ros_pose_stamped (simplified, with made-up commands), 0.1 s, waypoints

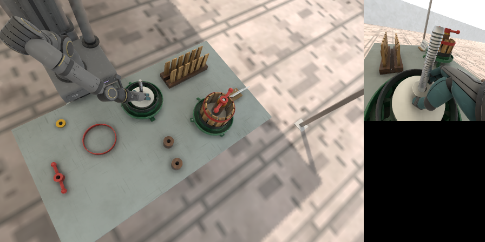R 355 228 867, -38 37 -85, 70 71 0, 34, tips 13 16 104, 20 61 105, 5 63 105. Base. Camera 821 8 1775, -25 32 -92, 56 82 13
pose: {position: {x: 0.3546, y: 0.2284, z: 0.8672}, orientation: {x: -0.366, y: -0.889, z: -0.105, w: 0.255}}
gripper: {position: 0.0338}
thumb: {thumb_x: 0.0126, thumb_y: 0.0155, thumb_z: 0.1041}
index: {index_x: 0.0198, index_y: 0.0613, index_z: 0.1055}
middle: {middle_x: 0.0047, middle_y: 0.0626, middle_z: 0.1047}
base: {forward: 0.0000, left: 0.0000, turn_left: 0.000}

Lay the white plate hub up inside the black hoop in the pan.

pose: {position: {x: 0.3542, y: 0.2277, z: 0.8687}, orientation: {x: -0.366, y: -0.889, z: -0.105, w: 0.255}}
gripper: {position: 0.0193}
thumb: {thumb_x: 0.0142, thumb_y: 0.0328, thumb_z: 0.1001}
index: {index_x: 0.0190, index_y: 0.0533, index_z: 0.1033}
middle: {middle_x: 0.0055, middle_y: 0.0549, middle_z: 0.1024}
base: {forward: -0.0001, left: 0.0001, turn_left: 0.000}
